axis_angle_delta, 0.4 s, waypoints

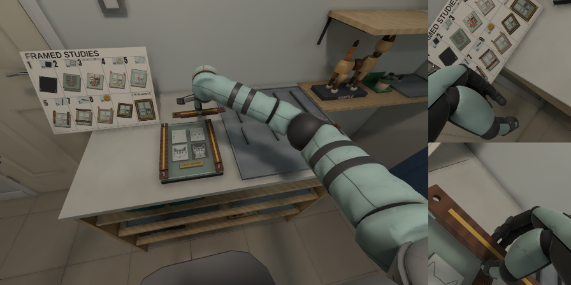R 649 -70 96, 0 0 -100, 100 -1 0, 23, tips 13 22 104, 20 57 105, 5 58 105. L 436 443 177, 0 0 -100, -97 25 0, 11, tips 13 -23 104, 13 -56 105, 6 -36 62. Base. Head -12 42. Camera 141 -15 513, 63 -15 -76, -20 -98 3

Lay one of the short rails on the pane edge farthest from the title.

right position: 0.7 5.4 -2.1; rotation: 0.52 -0.83 0.18 0.3; gripper: 0.8; thumb: 0.2 1.9 -0.6; index: -0.1 -1.1 -0.3; middle: 0.0 -0.9 -0.4
left position: 0.0 0.0 0.0; gripper: 1.0; thumb: 0.0 0.0 0.0; index: 0.0 0.0 0.0; middle: 0.0 0.0 0.0
base: 0.0 0.0 0.0
